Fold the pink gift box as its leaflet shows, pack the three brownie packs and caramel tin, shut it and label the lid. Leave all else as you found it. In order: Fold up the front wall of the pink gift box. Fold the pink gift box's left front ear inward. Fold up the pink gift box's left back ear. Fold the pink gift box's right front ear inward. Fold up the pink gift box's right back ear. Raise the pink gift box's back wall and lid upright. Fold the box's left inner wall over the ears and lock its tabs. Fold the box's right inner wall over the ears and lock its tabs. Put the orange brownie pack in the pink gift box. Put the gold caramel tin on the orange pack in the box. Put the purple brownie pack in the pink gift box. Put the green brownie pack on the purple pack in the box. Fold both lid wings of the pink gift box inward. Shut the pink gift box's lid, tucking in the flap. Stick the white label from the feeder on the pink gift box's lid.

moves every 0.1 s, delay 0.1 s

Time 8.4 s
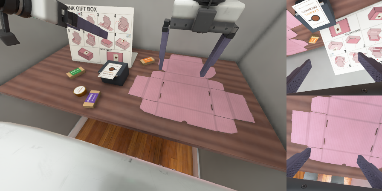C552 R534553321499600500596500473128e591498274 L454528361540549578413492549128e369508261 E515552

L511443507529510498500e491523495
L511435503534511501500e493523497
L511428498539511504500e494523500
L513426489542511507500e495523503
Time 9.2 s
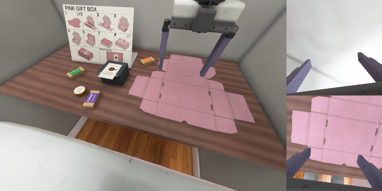C552 R534553321500600500596500473128e591498274 L466473348569467565439426527128e366526263 E515552

L531466443545510516500
L533477439545509517500
L533490437545508518500
L534504438544508519500
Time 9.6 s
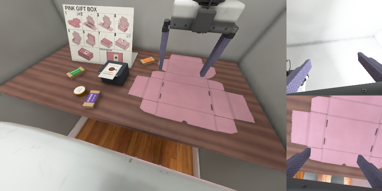C552 R534553321500600500596500473128e591498274 L480463322585455526461411476128e367531270 E515552

Re499500500 L533517442544507520500e507502520
L531529449544506521500e507498517
L531540450548507525500e508493517
L526548463544506525500e508490517
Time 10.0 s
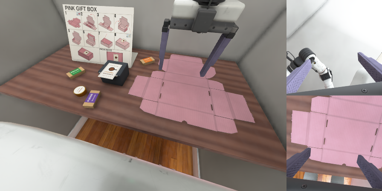C552 R534553321500600500596500473128e591498274 L493474299597478494481436426128e370530278 E515552

L519551477540504524500e508489515
L513554488538503524500e508489514
L507553498537502525500e508487513
L501551508536501525500e508482509
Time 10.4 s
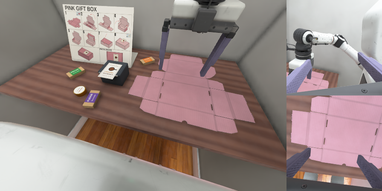C552 R534553321500600500596500473128e591498274 L499497293597520489492484402128e374525284 E515552

L495546517534500525500e508480507
L490540524532499525500e506482506
L486533530530497524500e507482505
L482526533528496523500e506482502
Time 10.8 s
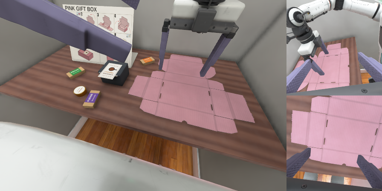C552 R534553321500600500596500473128e591498274 L496515302583554509491531405128e376517286 E515552

L478519534526495522500e506481500
L475511535524495522500e505481499
L474505534522494520500e505483498
L473500531520493518500e505485497
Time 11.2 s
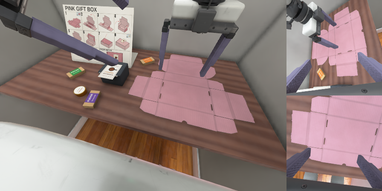C552 R534553321500600500596500473128e591498274 L486521318562569538482559421128e378510286 E515552

L473496528518493517500e504485496
L475492525516493516500e503485496
L476490521514493514500e504487496
L478489517512494511500e503490496
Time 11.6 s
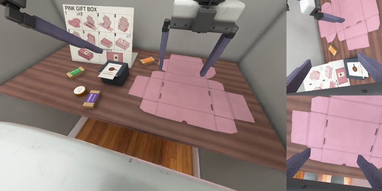C552 R534553321500600500596500473128e591498274 L474518329540569561474572436128e380504284 E515552

L481489514510495509500e502492496
L484491511508495508500e502492497
L487492509506496507500e502494498
L491494506504497505500e502495498
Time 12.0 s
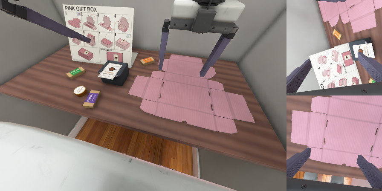C552 R534553321500600500596500473128e591498274 L467513334528564571469576443128e380501282 E515552

L494496503503498502500
L498498501501499501500
hold
hold
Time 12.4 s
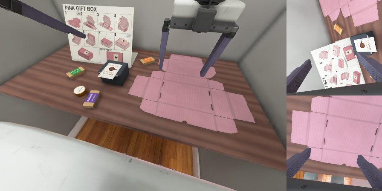C552 R534553321500600500596500473128e591498274 L466512335525563573468577444128e381500282 E515552

hold
B500500501
B500500505
B500500512
B500500521
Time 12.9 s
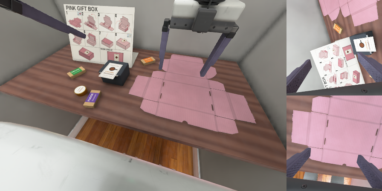C552 R534553321500600500596500473128e591498274 L466512335525563573468577444128e381500282 E515552

L499500500 B500500529
R499500500 B500500536
L499500500 B500500543
B500500550
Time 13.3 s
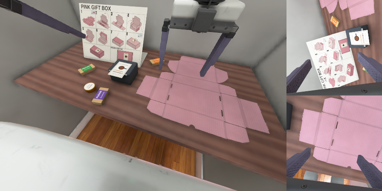C552 R533553321500600500596500473128e590498274 L466512335525563573468577444128e381500282 E515552

B500500556
B500500562
L499500500 B500500567
R499500500 B500500571
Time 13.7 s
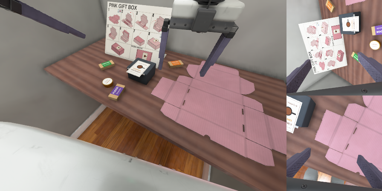C552 R533553321500600500596500473128e590498274 L465512335525563573468577444128e381501282 E515552

B500500574
L500500499500499500500 B500500578
B500500581
B500500582
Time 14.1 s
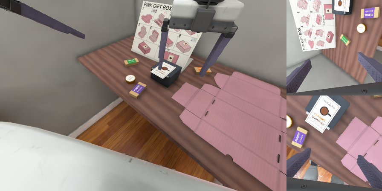C552 R533553321500600500596500473128e590498274 L465512335524563573469577444128e381500282 E515552

B500500582
B500500582
B500500582
B500500581
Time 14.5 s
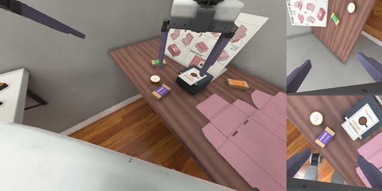C552 R533553321500600500596500473128e590498274 L465512335524563573469577444128e381500282 E515552

B500500578
B500500575
B500500571
B500500566
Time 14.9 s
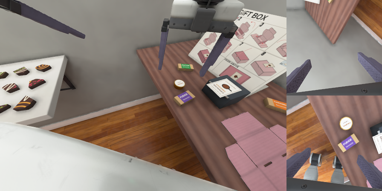C552 R533553321500600500596500473128e590498274 L465512335524563573469577444128e381500282 E515552

B500500561
B500500556
B500500550
R501500500 L501500501 B500500543
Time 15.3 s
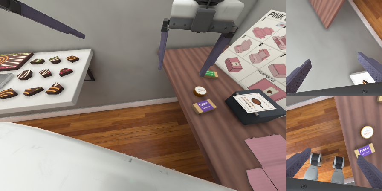C552 R533553321500600500596500473128e590498274 L465512335524563573469577444128e381500282 E515552

B500500536
B500500528
B500500521
B500500513
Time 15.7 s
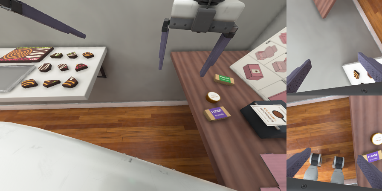C552 R533553321500600500596500473128e590498274 L466512335524563573469577444128e381500282 E515552

R501500500 L501500500500501500500 B501500505
B508500500
B522500499
B537500500
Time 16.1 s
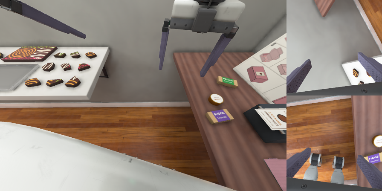C552 R534552321500600500596500473128e591498275 L466512335525563573469577445128e381501283 E515552

B549500500
B556500500
B557500500
B553500500
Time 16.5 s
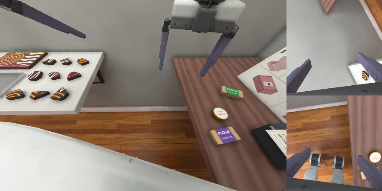C552 R534553321500600500596500473128e591498274 L466512335525563573469577444128e381501282 E515552

B544500500
B532500500
B516500500
B503500499
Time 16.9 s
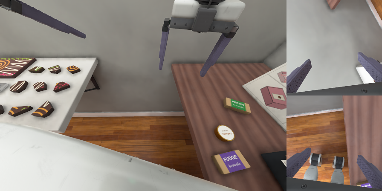C552 R534553321499600499596500473128e590498273 L466513335525564573468577444128e381500281 E515552

B498500494
B498500486
B500500479
R501500500 B501500473
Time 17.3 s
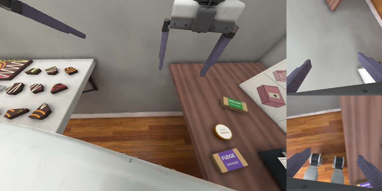C552 R534553321500600500596500473128e591498274 L466512335525563573469577444128e381501282 E515552

L501500500 B501500466
B500500460
R501500500 B500500454
B500500448
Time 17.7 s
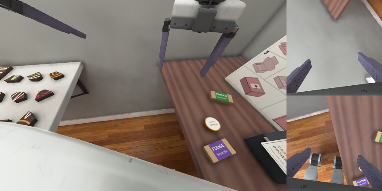C552 R534553321500600500596500473128e591498274 L466512335525563573469577444128e381500282 E515552

B500500443
L501500500 B500500438
B500500434
B500500430
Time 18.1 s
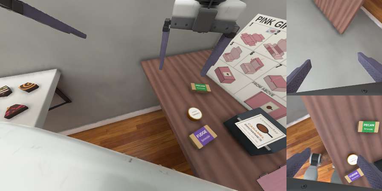C552 R534553321500600500596500473128e591498274 L466512335525563573468577444128e381500282 E515552

B500500426
B500500423
B500500420
B500500418
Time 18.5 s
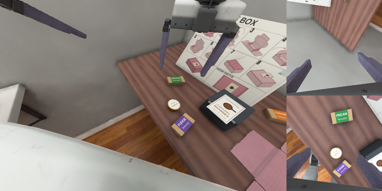C552 R534553321499600500596500473128e591498274 L466512335525563573468577444128e381500282 E515552

B500500417
B500500416
B500500416
R501500499 B500500416
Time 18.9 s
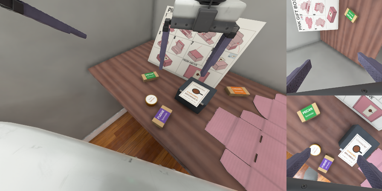C552 R534553321499600500596501473128e591498274 L466512335525564573468577444128e381500282 E515552

B500500417
R500500500 B500500418
B500500420
B500500423
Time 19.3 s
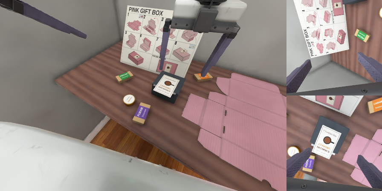C552 R534553321499600500596501473128e591498274 L466512335525564573468577444128e381500282 E515552

B500500426
B500500429
B500500433
B500500438
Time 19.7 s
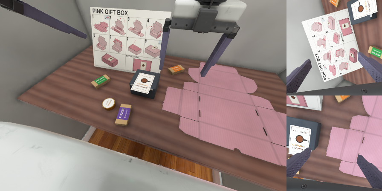C552 R534553321499600500596501473128e591498274 L466512335525564573468577444128e381500282 E515552

B500500443
B500500448
B500500454
R499500500 B500500459
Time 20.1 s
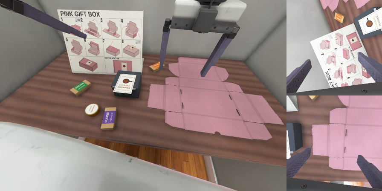C552 R534553321499600500596501473128e591498274 L466512335525563573468577444128e381500282 E515552

L499500500 B500500465
B500500472
B500500479
B500500486
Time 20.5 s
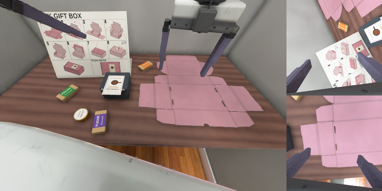C552 R534553321499600500596501473128e591498274 L466512335525563573468577444128e381500282 E515552

R499500501 L499500500 B500500493
hold
hold
hold
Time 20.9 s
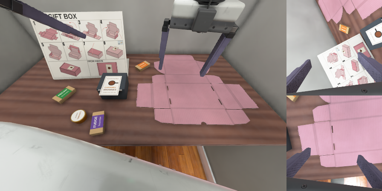C552 R534553321500600500596500473128e591498274 L466512335525563573469577444128e381501282 E515552

hold
R527501497500497500491 L515518487492503506480
R553502494500494500483 L531536473483505511461
R566503492500494500500 L539541467480507514500
R564503492500493500474e540510472 L537541467479508513460e540472520
